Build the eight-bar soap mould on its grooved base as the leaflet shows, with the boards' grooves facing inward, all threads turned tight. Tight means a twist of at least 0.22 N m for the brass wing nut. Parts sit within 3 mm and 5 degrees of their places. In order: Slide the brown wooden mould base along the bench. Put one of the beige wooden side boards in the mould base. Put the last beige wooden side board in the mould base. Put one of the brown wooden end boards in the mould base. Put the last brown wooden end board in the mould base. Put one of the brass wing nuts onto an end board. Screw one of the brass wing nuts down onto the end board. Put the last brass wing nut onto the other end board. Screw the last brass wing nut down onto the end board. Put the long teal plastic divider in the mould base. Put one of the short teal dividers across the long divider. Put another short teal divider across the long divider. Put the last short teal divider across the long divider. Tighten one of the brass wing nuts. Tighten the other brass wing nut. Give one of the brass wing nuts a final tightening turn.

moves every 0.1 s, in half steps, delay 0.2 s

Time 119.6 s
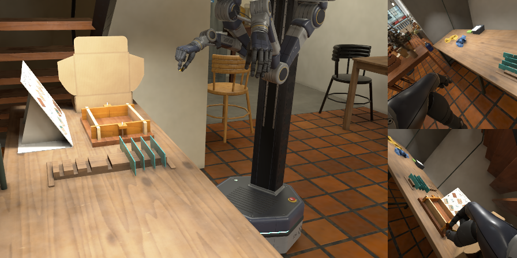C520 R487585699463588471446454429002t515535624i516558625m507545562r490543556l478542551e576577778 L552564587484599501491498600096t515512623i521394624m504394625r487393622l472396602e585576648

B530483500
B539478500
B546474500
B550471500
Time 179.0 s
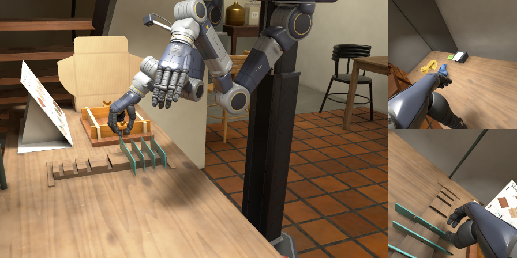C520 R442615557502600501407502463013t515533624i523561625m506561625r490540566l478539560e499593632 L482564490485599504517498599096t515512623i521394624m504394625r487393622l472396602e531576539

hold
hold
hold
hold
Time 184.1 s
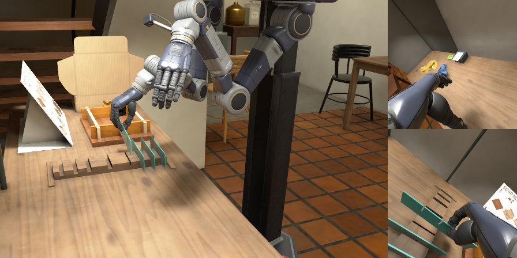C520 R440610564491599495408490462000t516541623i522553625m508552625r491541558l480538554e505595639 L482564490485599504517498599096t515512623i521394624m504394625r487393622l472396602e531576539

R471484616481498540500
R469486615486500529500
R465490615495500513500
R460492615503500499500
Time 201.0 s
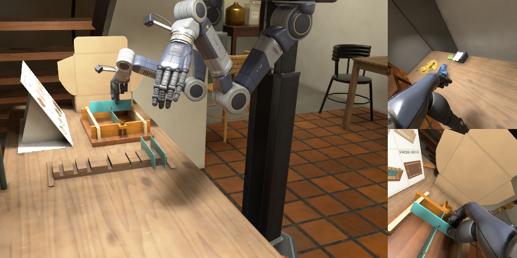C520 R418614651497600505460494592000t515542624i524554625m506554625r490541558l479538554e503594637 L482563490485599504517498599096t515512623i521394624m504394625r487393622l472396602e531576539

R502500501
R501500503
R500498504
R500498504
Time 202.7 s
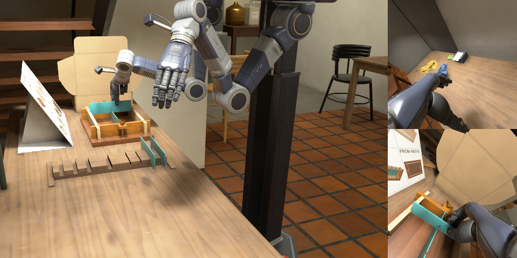C520 R418615651497600506460494592000t515542624i524554625m506554625r490541558l479538554e503595637 L482563490485599504517498599096t515512623i521394624m504394625r487393622l472396602e531576539

R502512501
R502508501
R502506501
R502508501
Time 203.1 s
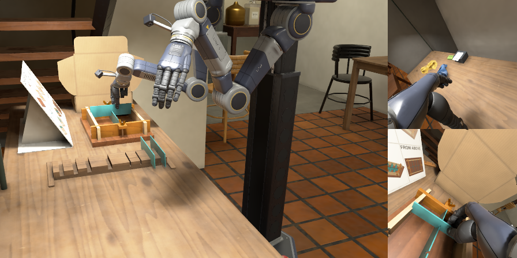C520 R418619651497600506460493591000t515542624i524554625m506554625r490541558l479538554e504595638 L482563490485599504517498599096t515512623i521394624m504394625r487393622l472396602e531576539

R502508501
R503506499
hold
R502500501
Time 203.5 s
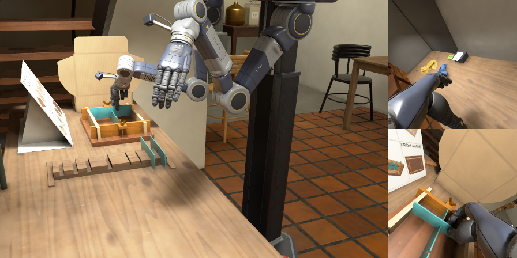C520 R418620651497600506460493591000t515542624i524554625m506554625r490541558l479538554e505595638 L482563490485599504517498599096t515512623i521394624m504394625r487393622l472396602e531576539

hold
hold
hold
R502504501
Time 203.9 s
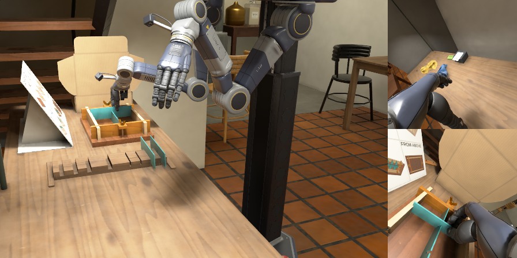C520 R418621651497600506460493591000t515542624i524554625m506554625r490541558l479538554e505595638 L482563490485599504517498599096t515512623i521394624m504394625r487393622l472396602e531576539

R503512499
R503514499
R502512501
R502510501
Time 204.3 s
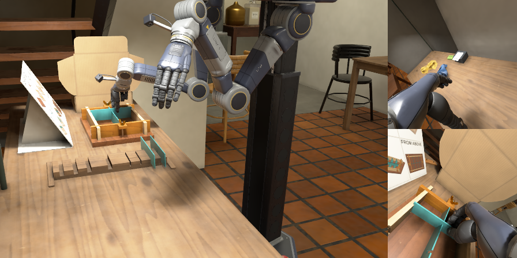C520 R418623651497600506460493591000t515542624i524554625m506554625r490541558l479538554e505595638 L482563490485599504517498599096t515512623i521394624m504394625r487393622l472396602e531576539

R502508501
R502502501501500498500
hold
R502502501500500500500
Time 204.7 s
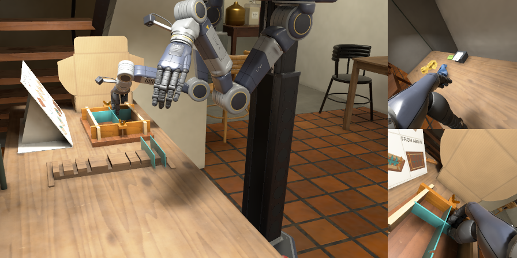C520 R418625651497600506460493591000t515542624i524554625m506554625r490541558l479538554e506595639 L482563490485599504517498599096t515512623i521394624m504394625r487393622l472396602e531576539

hold
Rt501514495i498494498m500493497
Rt500505498i499498499m500498499
Rt500499500i500501500m500501500
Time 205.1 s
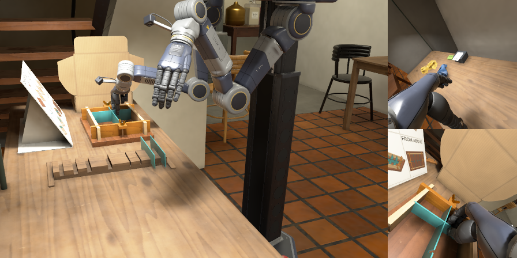C520 R418625651497600506460493591000t515541624i524555625m506554625r490541558l479538554e506595638 L482563490485599504517498599096t515512623i521394624m504394625r487393622l472396602e531576539

Rt500498500i501502500m500502500
Rt500497500i500503500m500503500
Rt500496500i500504500m500504500
Rt500494500i500505500m500505500r500500503l500500503
Ri500503500m500503500r500500504
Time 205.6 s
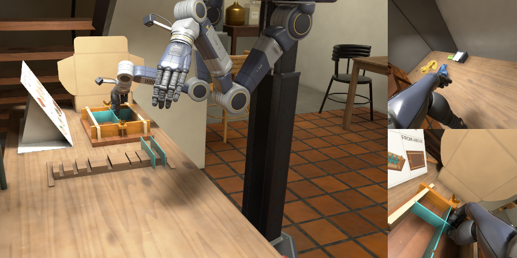C520 R418625651497600506460493591004t515538624i524557625m506557625r490541558l479538554e506595638 L482564490485599504517498599096t515512623i521394624m504394625r487393622l472396602e531576539

Rr500499503
Rr500500502l500500502
R503494499r500500502
R503476499r500500502
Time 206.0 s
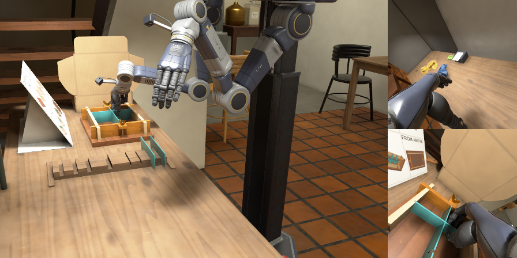C520 R418625651497600506460493591013t514533624i524561625m506561625r490541561l479538557e506595639 L482563490485599504517498599096t515512623i521394624m504394625r487393622l472396602e531576539

R504454497501498503500r500500502l500501501
R513442480499490511500r500500502
R525444459497480519500r500500502
R537464440496470528500l500501501
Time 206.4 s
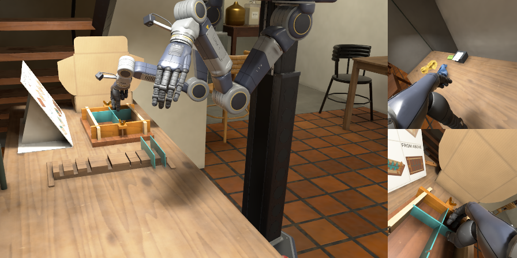C520 R419619650495600506459492591013t515533624i524561625m506561625r490541564l478538558e505595638 L482563490485599504517498599096t515512623i521394624m504394625r487393622l472396602e531576539

R544486428495462534500r500499501
R545498422494460536500
R545502422494460536500
R547502418493458533500
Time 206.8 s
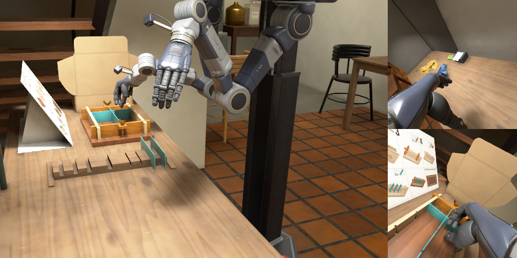C520 R426612636473596500441484579013t515533624i524561625m506561625r490540566l478539560e519595647 L482563490485599504517498599096t515512623i521394624m504394625r487393622l472396602e531576539

R547500414494454531500
R551500407498450524500
R552500401503448515500
R550498400509448505500
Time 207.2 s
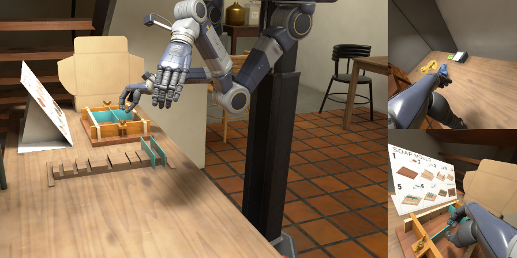C520 R435612617453587484423469557013t515533624i524561625m506561625r490540566l478539560e534589662 L482563490485599504517498599096t515512623i521394624m504394625r487393622l472396602e531576539

R547498401515450494500
R543496405521452486500
R538494409524456481500
R535494414527458476500
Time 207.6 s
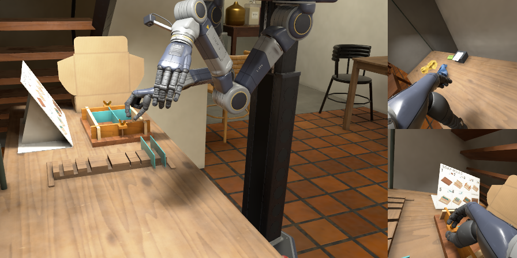C520 R445612594461589475408466521013t515533624i524561625m506561625r490540566l478539560e533588668 L482563490485599504517498599096t515512623i521394624m504394625r487393622l472396602e531576539

R535496419528460474500
R535496419529462472500
R534498421529462472500
R527508433523468478500
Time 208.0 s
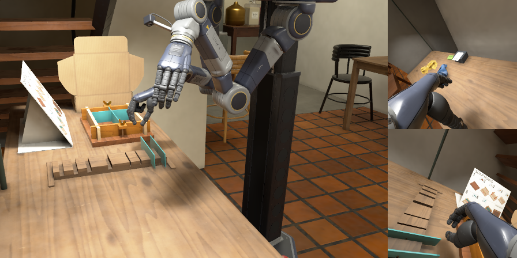C520 R454612575484598485403482486013t515533624i524561625m506561625r490540566l478539560e521594656 L482563490485599504517498599096t515512623i521394624m504394625r487393622l472396602e531576539

R522520451518476485500
R514530474510486490500
R505534491
R502522501
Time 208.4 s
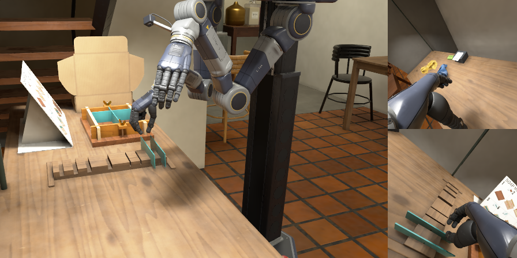C520 R460615562501600500407501464013t515533624i524561625m506561625r490540566l478539560e509595640 L482564490485599504517498599096t515512623i521394624m504394625r487393622l472396602e531576539

R501506503
hold
R499500502500500500500
hold
R502500501
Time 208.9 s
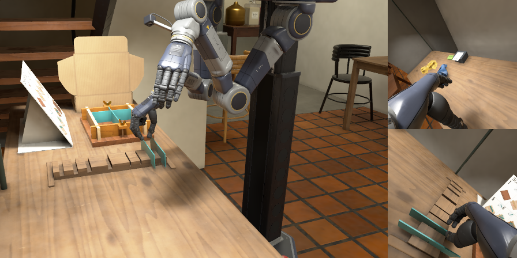C520 R460619562502600501407502463013t515533624i524561625m506561625r490540566l478539560e509595641 L482563490485599504517498599096t515512623i521394624m504394625r487393622l472396602e531576539

R502504501
R502512501
R503520504
R503524504
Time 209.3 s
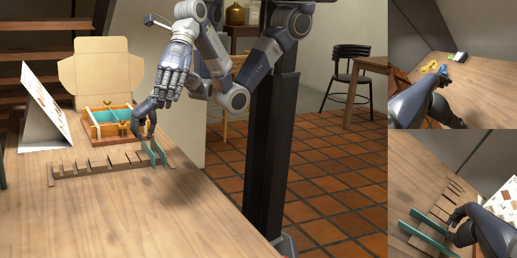C520 R460619562502600501407502463013t515533624i524561625m506561625r490540566l478539560e509595641 L482564490485599504517498599096t515512623i521394624m504394625r487393622l472396602e531576539

R502522501
R502520501
R502516501
R501510503
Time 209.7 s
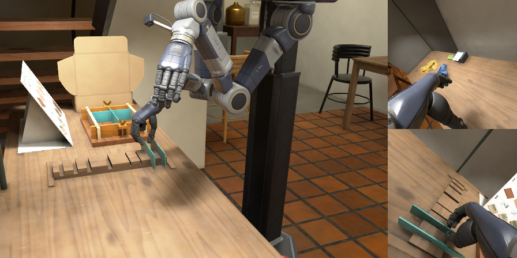C520 R460624562502600501407502463013t515533624i524561625m506561625r490540566l478539560e511595642 L482563490485599504517498599096t515512623i521394624m504394625r487393622l472396602e531576539

hold
R502500501
hold
hold
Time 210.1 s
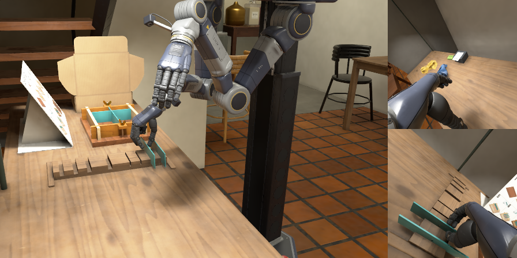C520 R460627562502600501407502463013t515533624i524561625m506561625r490540566l478539560e511595643 L482563490485599504517498599096t515512623i521394624m504394625r487393622l472396602e531576539

Rt500505500i500495500m500495500
hold
Rt500505500i500494500m500495500
Rt500505500i500494500m500494500
Rt500505500i500494500m500495500
Rt501503499i499498499m500499499
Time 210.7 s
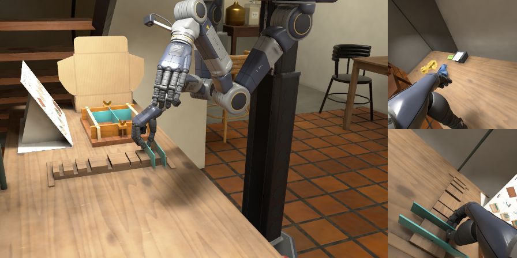C520 R460627562502600501407502463004t515538625i524556626m506556626r490540566l478539560e511595643 L482564490485599504517498599096t515512623i521394624m504394625r487393622l472396602e531576539

Rt501511496i498496498m499497497r500500498l501500498
Rt502518492i498493496m499494495r500500497
Rt502518492i498491496m499492496r500500497l501500497
Ri498490496m500491496r500500497
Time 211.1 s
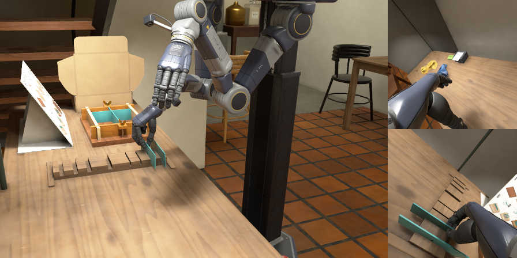C520 R460627562502600501407502463000t515539625i524554626m506554625r490540565l479539559e511595643 L482564490485599504517498599096t515512623i521394624m504394625r487393622l472396602e531576539

Rr500500497l500500498
Rr500500497l500500498
Rr500500497l500501498
Rt502518493l502498500
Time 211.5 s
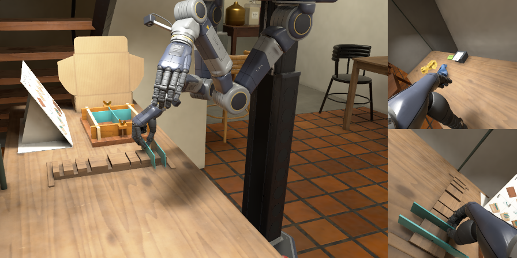C520 R460627562502600501407502463000t515540624i524553625m507553625r491540561l479540556e511595643 L482564490485599504517498599096t515512623i521394624m504394625r487393622l472396602e531576539

Rl502498500
hold
Rl501499501
hold
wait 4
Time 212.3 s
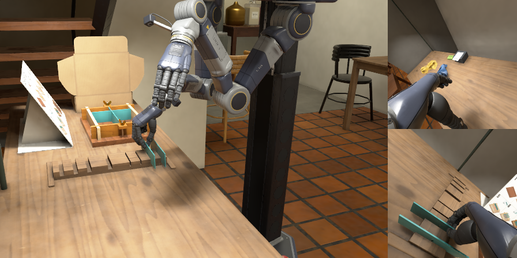C520 R460627562502600501407502463000t515540624i524553625m507553625r491540559l480537555e511595643 L482564490485599504517498599096t515512623i521394624m504394625r487393622l472396602e531576539

hold
R502476501
R501450503
R495428513494506503500
R488418530488516509500
R480432553481528515500
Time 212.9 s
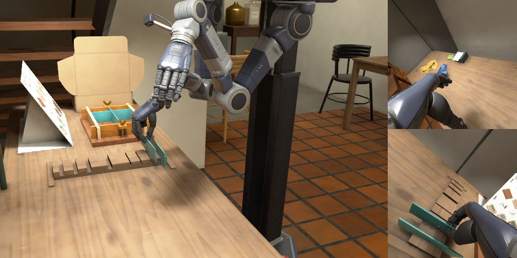C520 R460620562502600500407502463000t515540624i524553625m507553625r491540559l480537555e510595642 L482564490485599504517498599096t515512623i521394624m504394625r487393622l472396602e531576539

R475454571473536520500
R471468578471542523500
R470474579470544525500
R467478582472546521500
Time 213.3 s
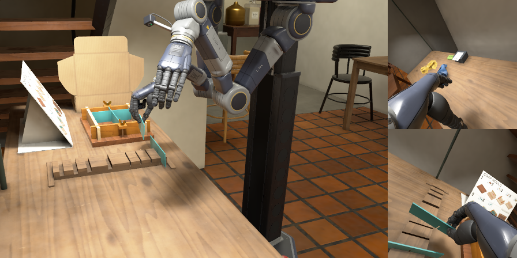C520 R455606574488598485402485486000t515540624i524553625m507553625r491540559l480537555e515595648 L482564490485599504517498599096t515512623i521394624m504394625r487393622l472396602e531576539

R464482583476548514500
R462490586483552507500
R457496591489554499500
R455502591494554490500
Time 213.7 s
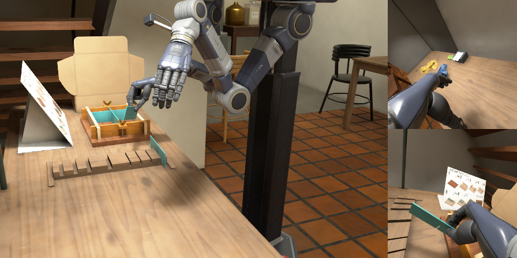C520 R446602592467591475407473525000t515540624i524553625m507553625r491540559l480537555e526592661 L482563490485599504517498599096t515512623i521394624m504394625r487393622l472396602e531576539

R457506588499554481500
R458510586504552477500
R458512582505550473500
R457514579505548471500
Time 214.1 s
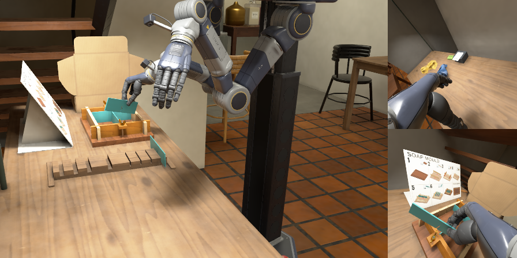C520 R436603612467593485423483561000t515540624i524553625m507553625r491540559l480537555e525593655 L482563490485599504517498599096t515512623i521394624m504394625r487393622l472396602e531576539

R459516575506546469500
R465516565506538472500
R472512551504530475500
R481508540503522481500
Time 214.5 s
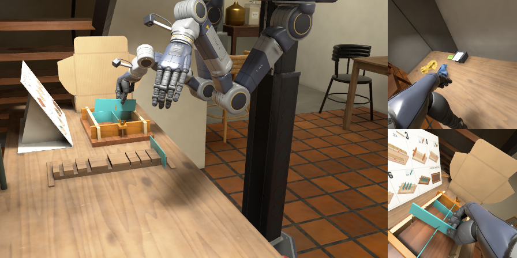C520 R428607629486599497447495585000t515540624i524553625m507553625r491540559l480537555e512595642 L482563490485599504517498599096t515512623i521394624m504394625r487393622l472396602e531576539

R486506529503516486500
R494502515
hold
R502498501502502501500
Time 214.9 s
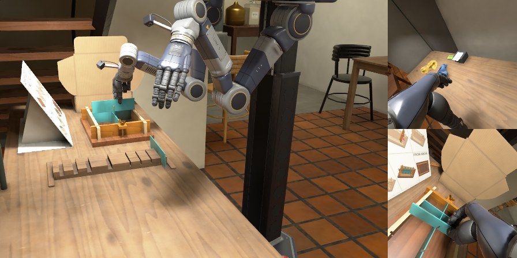C520 R424609637500600500460500592000t515540624i524553625m507553625r491540559l480537555e501594636 L482563490485599504517498599096t515512623i521394624m504394625r487393622l472396602e531576539

hold
hold
R503502499504500502500
R505508498507502504500
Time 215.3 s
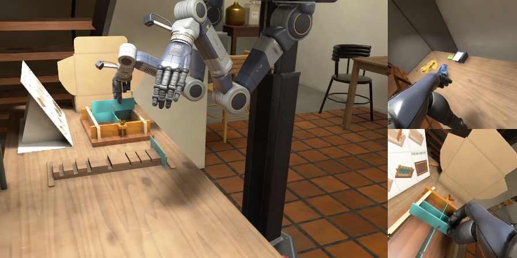C520 R424609637500600501461499592000t515540624i524553625m507553625r491540559l480537555e500594636 L482563490485599504517498599096t515512623i521394624m504394625r487393622l472396602e531576539

R505512498505504503500
R504512500504502502500
R502510501
R502510501
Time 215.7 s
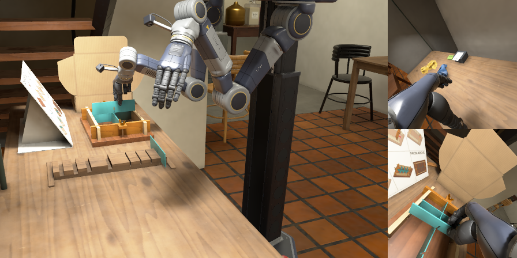C520 R424611637498600505463495593000t515540624i524553625m507553625r491540559l480537555e502594636 L482563490485599504517498599096t515512623i521394624m504394625r487393622l472396602e531576539

R502508501
R502506501
R502506501
R503506499
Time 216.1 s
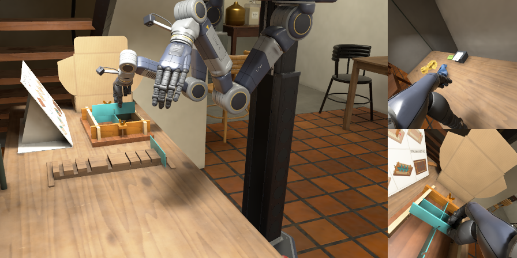C520 R424613637498600505462494593000t515540624i524553625m507553625r491540559l480537555e503594637 L482563490485599504517498599096t515512623i521394624m504394625r487393622l472396602e531576539

R503504499
hold
hold
hold
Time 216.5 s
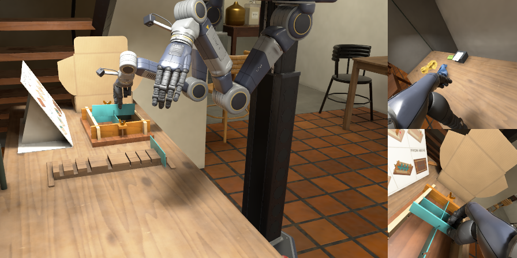C520 R424614637498600505463494593000t515540624i524553625m507553625r491540559l480537555e503595637 L482563490485599504517498599096t515512623i521394624m504394625r487393622l472396602e531576539

R502496501
R502494501
R504496502
hold
R504500500
R505500498
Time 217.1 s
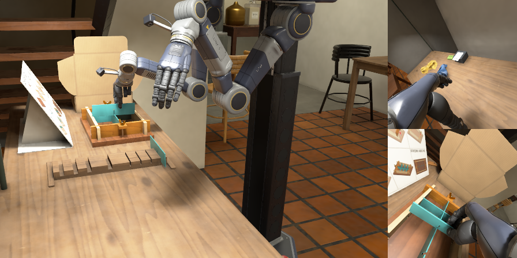C520 R424614637498600505462494593000t515540624i524553625m507553625r491540559l480537555e503595637 L482563490485599504517498599096t515512623i521394624m504394625r487393622l472396602e531576539

R504500497
hold
hold
R501498503
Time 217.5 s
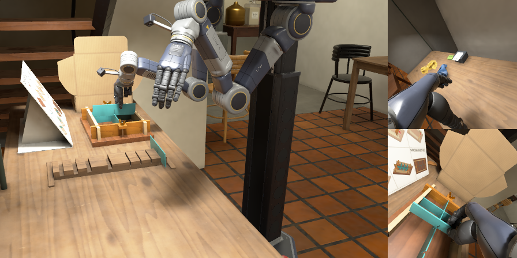C520 R425614637498600505463494593000t515540624i524553625m507553625r491540559l480537555e503595637 L482563490485599504517498599096t515512623i521394624m504394625r487393622l472396602e531576539

R500500504
R500500504
hold
hold
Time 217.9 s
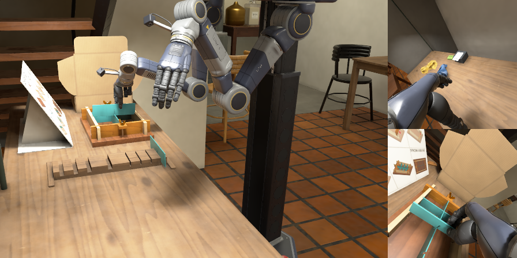C520 R424614637498600505462494592000t515540624i524553625m507553625r491540559l480537555e503595637 L482563490485599504517498599096t515512623i521394624m504394625r487393622l472396602e531576539

hold
R503500499
R501502498
R501502498
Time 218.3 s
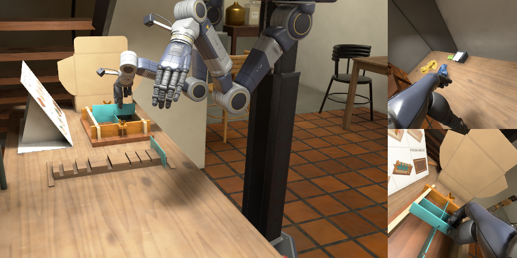C520 R424614638498600505463494593000t515540624i524553625m507553625r491540559l480537555e503595637 L482563490485599504517498599096t515512623i521394624m504394625r487393622l472396602e531576539

hold
R503500499
hold
hold
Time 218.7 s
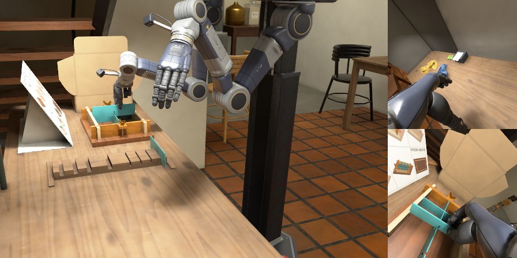C520 R424615637498600505463494593000t515540624i524553625m507553625r491540559l480537555e503595637 L482563490485599504517498599096t515512623i521394624m504394625r487393622l472396602e531576539

R502504501498500499500
R501512503496502498500
R501514503496502498500
R502514501496500500500
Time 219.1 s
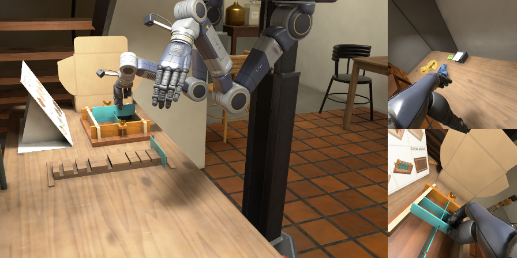C520 R424616637498600505463495593000t515540624i524553625m507553625r491540559l480537555e504595637 L482563490485599504517498599096t515512623i521394624m504394625r487393622l472396602e531576539

R502512501
R502508501
R502508501
R502508501
